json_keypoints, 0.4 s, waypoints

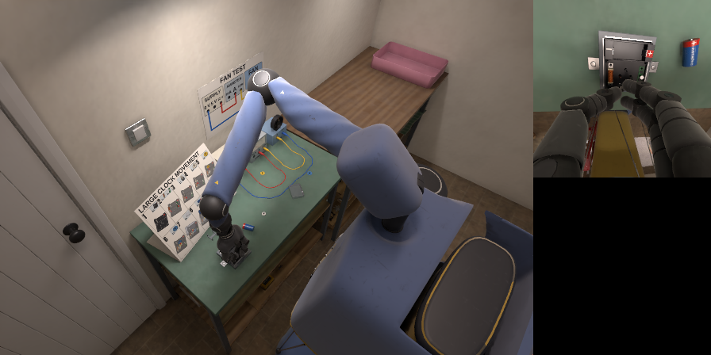R 505 70 64, -6 -14 -99, 6 -99 14, 0, tips 0 -12 176, 15 10 178, -15 8 178. Base. Camera 2 434 1233, 45 -48 -76, -74 -68 -1
{"arm": {"points": [512.3, 86.9, 182.9, 504.3, 80.0, 63.0, 505.6, 60.2, 65.7], "thumb": [0.0, -12.1, 176.4], "index": [15.2, 9.8, 178.4], "middle": [-15.2, 8.1, 177.6]}, "base": [0.0, 0.0, 0.000]}

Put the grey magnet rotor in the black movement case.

{"arm": {"points": [511.0, 88.1, 180.9, 503.3, 81.0, 60.9, 504.7, 61.3, 63.7], "thumb": [0.0, -11.4, 175.9], "index": [15.2, 7.7, 178.4], "middle": [-15.2, 8.2, 177.6]}}
